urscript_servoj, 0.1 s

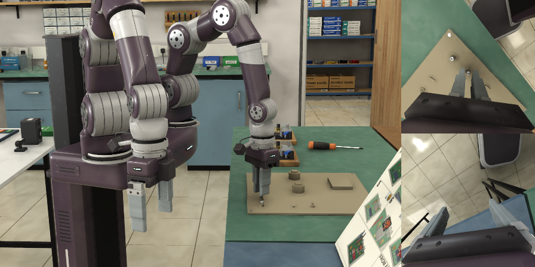R joints 41 1 30 114 0 34 -41, 285 -382 139, 0 0 -100, 0 100 0, 94. L joints -12 15 39 111 2 15 65, 345 125 32, -1 -1 -100, -81 58 0, 18. Torso joints 678. Base. Camera 770 -1222 529, -40 89 -23, 91 41 -2
servoj([0.7109, 0.0247, 0.5288, 1.9980, 0.0001, 0.5914, -0.7111]) # right
rq_move(0) # right
servoj([-0.2134, 0.2686, 0.6841, 1.9383, 0.0295, 0.2548, 1.1355]) # left
rq_move(207) # left
set_torso([0.678])
set_base([0.000, 0.000, 0.0000])

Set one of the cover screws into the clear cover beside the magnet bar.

servoj([-0.2123, 0.2881, 0.6964, 1.9280, 0.0306, 0.2323, 1.1324]) # left
